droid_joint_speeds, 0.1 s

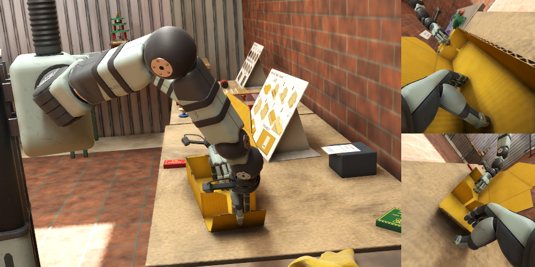R joints 124 48 5 106 -12 -26 -106, 424 -254 54, 2 9 -100, 27 96 9, 39, tips 13 13 104, 17 65 105, 3 66 105, -11 66 102. L joints 94 30 49 85 16 -26 -116, 489 84 12, 3 -4 -100, 3 100 -3, 81, tips 13 11 102, 18 -89 104, 3 -90 105, -10 -90 102. Torso joints 744. Base. Camera 56 -1273 537, 26 93 -25, 95 -29 -7

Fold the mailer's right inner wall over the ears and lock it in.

[-0.08, -0.06, 0.08, 0.02, -0.01, 0.09, 0.04, 0.56, -0.001, 0.028, 0.000, 0.000, -0.034, 0.000, 0.000, -0.025, 0.000, 0.000, -0.028, 0.000, 0.00, 0.00, 0.00, 0.00, 0.00, 0.00, 0.00, 0.09, 0.000, 0.000, 0.000, 0.000, 0.000, 0.000, 0.000, 0.000, 0.000, 0.000, 0.000, 0.000, 0.000, 0.000, 0.000, 0.00]
